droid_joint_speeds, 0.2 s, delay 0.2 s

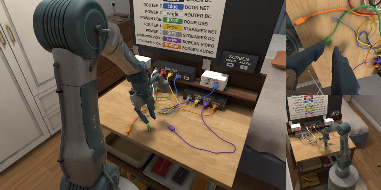R joints -5 6 129 -17 38 139, 441 -12 74, 15 -17 -97, 84 -51 22, 27. Torso joints 22. Base. Camera -169 -275 645, 74 37 -56, 41 -91 -5

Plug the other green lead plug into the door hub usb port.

[-0.05, 0.09, -0.03, -0.05, 0.05, 0.34, 0.70, 0.000, 0.000, 0.000, 0.00]
